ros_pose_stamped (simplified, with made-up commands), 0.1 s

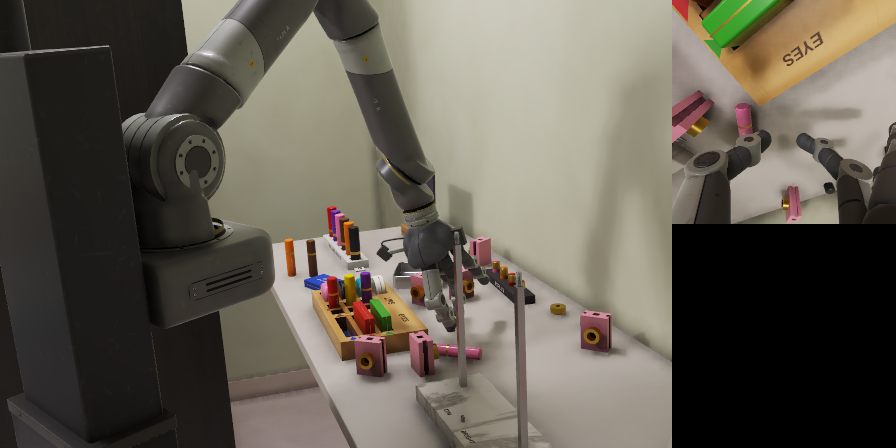R 588 -22 60, 14 -21 -97, 92 40 5, 32, tips 0 -29 176, 30 125 157, 0 27 178, -30 124 157. Base. Camera -485 -940 593, 64 73 -24, 73 -67 -8
pose: {position: {x: 0.5885, y: -0.0223, z: 0.0596}, orientation: {x: 0.547, y: 0.827, z: -0.050, w: 0.119}}
gripper: {position: 0.0319}
thumb: {thumb_x: 0.0000, thumb_y: -0.0286, thumb_z: 0.1762}
index: {index_x: 0.0303, index_y: 0.1248, index_z: 0.1568}
middle: {middle_x: 0.0000, middle_y: 0.0266, middle_z: 0.1782}
ring: {ring_x: -0.0303, ring_y: 0.1242, ring_z: 0.1571}
base: {forward: 0.0000, left: 0.0000, turn_left: 0.000}

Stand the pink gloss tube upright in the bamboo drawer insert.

pose: {position: {x: 0.5689, y: -0.0474, z: 0.0651}, orientation: {x: 0.555, y: 0.828, z: -0.017, w: 0.070}}
gripper: {position: 0.0313}
thumb: {thumb_x: 0.0000, thumb_y: -0.0284, thumb_z: 0.1762}
index: {index_x: 0.0303, index_y: 0.1249, index_z: 0.1570}
ring: {ring_x: -0.0303, ring_y: 0.1245, ring_z: 0.1569}
